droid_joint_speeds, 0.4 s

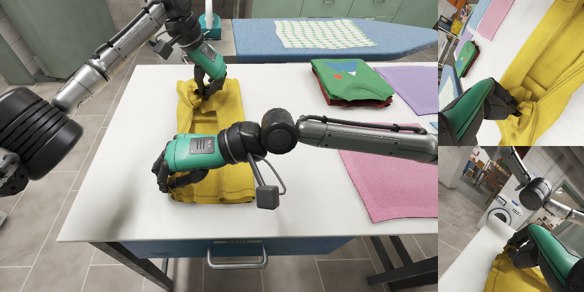R joints 78 44 -87 123 94 -30 -24, 342 88 930, -1 42 -91, 0 91 42, 0, tips 14 49 120, 23 58 126, 3 57 126, -13 50 122, -28 51 110. L joints 80 10 -52 55 72 -89 -68, 620 37 940, 21 22 -95, 17 95 25, 0, tips 15 -42 125, 23 -53 126, 1 -50 126, -13 -47 122, -28 -49 110. Torso joints 236. Base. Head 0 42. Camera 140 0 1284, 65 0 -76, 0 -100 0

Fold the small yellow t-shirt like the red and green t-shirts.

[0.02, 0.02, 0.02, 0.03, 0.02, -0.02, 0.02, 1.00, 0.000, 0.000, 0.000, 0.000, 0.000, 0.000, 0.000, 0.000, 0.000, 0.000, 0.000, 0.000, 0.000, 0.000, 0.000, 0.02, -0.03, 0.00, -0.03, 0.01, -0.01, -0.03, 1.00, 0.000, 0.000, 0.000, 0.000, 0.000, 0.000, 0.000, 0.000, 0.000, 0.000, 0.000, 0.000, 0.000, 0.000, 0.000, 0.000, 0.000, 0.000, 0.000, 0.00, 0.00]
